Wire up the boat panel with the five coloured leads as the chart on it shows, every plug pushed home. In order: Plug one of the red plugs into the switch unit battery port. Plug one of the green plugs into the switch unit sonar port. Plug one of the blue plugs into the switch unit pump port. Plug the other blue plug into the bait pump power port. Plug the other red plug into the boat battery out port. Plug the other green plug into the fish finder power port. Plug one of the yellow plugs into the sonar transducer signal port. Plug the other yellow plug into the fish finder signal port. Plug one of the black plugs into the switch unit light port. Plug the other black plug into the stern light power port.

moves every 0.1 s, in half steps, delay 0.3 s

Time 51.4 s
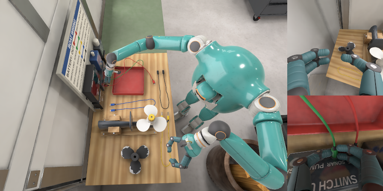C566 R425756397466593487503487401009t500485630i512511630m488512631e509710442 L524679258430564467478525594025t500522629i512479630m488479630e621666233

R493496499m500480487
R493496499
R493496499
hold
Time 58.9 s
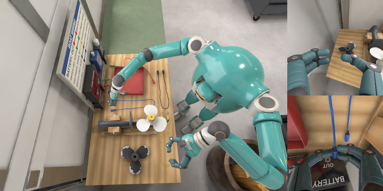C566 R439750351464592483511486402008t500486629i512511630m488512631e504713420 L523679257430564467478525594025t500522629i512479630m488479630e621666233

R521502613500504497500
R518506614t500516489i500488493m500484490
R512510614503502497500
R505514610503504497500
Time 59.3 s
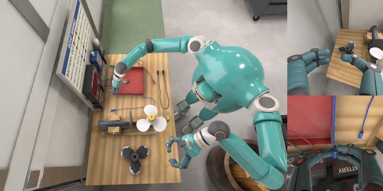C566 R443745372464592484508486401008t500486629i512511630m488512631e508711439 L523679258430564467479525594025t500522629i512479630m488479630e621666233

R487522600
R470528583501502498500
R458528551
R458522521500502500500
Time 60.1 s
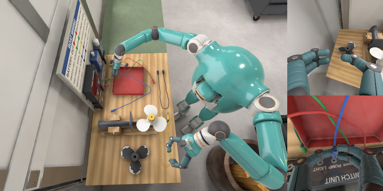C566 R438752409466593486505487401008t500486629i512511630m488512631e519707460 L523679258430564467478525594025t500522629i512479630m488479630e621666233

hold
R487500499
R474502499
R470502498
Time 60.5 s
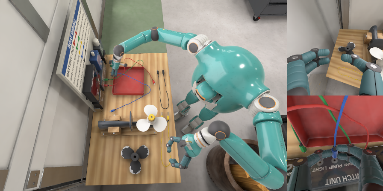C566 R437753409466593486505487401008t500486629i512511630m488512631e518707460 L523679258430564467478525594025t500522629i512479630m488479630e621666233

R472504499
R476504500
R482508500
R487510499
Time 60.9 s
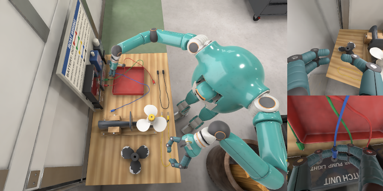C566 R433753409466593487505487401008t500486629i512511630m488512631e516708456 L523679258430564467478525594025t500522629i512479630m488479630e621666233

R492512501
R493508499
R494504500
R487500499
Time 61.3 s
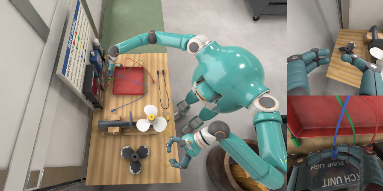C566 R429755409466593487505487401008t500486629i512511630m488512631e514708453 L523679258430564467478525594025t500522629i512479630m488479630e621666233

R477500499
R472498499t500517488
R469498499500500503500t500519486i500486491m500481487
R474496499t500521484i500484490m500479486
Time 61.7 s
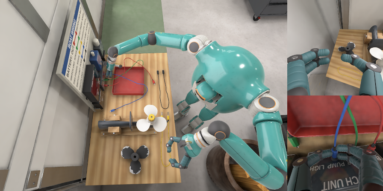C566 R427756409466593487505487401008t500486629i512511630m488512631e513709451 L523679258430564467478525594025t500522629i512479630m488479630e621666233

R477496499t500522483i500483489m500479487
R484496500
R492496501
R493496499
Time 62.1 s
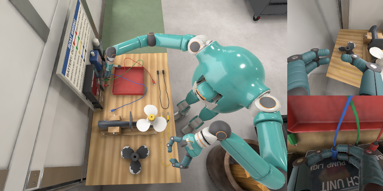C566 R425756409467593487505488401008t500486629i512511630m488512631e511709448 L524679258430564467478525594025t500522629i512479630m488479630e621666233

hold
hold
Rt500512492i500491495m500489494
Rt500500499i500499500m500499500
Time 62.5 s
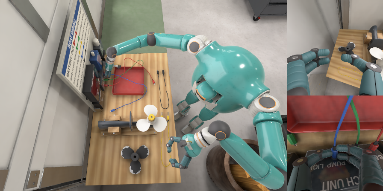C566 R425756409466593487505488401008t500486629i512511630m488512631e512709449 L524679258430564467478525594025t500522629i512479630m488479630e621666233

Rt500498500i500501500m500501500
Rt500497500i500503500m500503500
Rt500496500i500504500m500505500
Rt500493500i500508499m500510500
Ri500509500m500511501
Rt500497500i500506500m500511501
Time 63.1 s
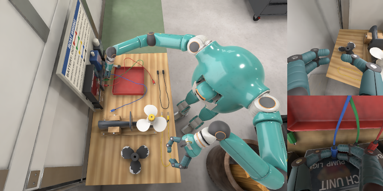C566 R425756409465593487505488401013t500483629i512513630m488512630e512709449 L524679257430564467478525594025t500522629i512479630m488479630e621666233

Rm500509501
Rm500507501
R507490498t500501500i500500501
R525476495
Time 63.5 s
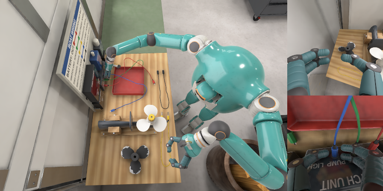C566 R424756409465593487505488401027t500477629i512521630m488521630e512709449 L524679258430564467478525594025t500522629i512479630m488479630e621666233

R544466480500496503500m500498500
R553460454499490510500m500496500
R550462424500488518500m500495500
R537472400500488524500e501520490
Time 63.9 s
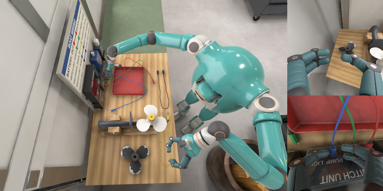C566 R428753408465593487505488401029t500478629i512521631m488526631e513708451 L523679257430564467478525594025t500522629i512479630m488479630e621666233

R523482388499488523500
R515488386500486516500
R510490384502484507500
R507494382501482496500
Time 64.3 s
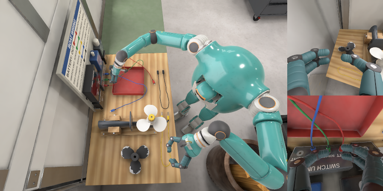C566 R437745390453587483516489402026t500478629i512521631m488521631e515709454 L524679258431564467478525594025t500522629i512479630m488479630e621666233

R503498384502480486500
R503504384503478479500
R502518391501478477500
R502534401499480483500
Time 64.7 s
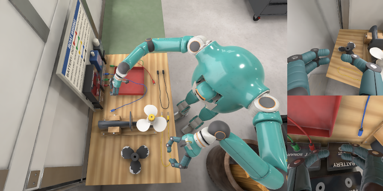C566 R439744364454586478528490404026t500478629i512521631m488521631e509713439 L523679258430564467478525594025t500522629i512479630m488479630e620666233

R502546428501486490500
R502550462500494497500
R501538487
hold
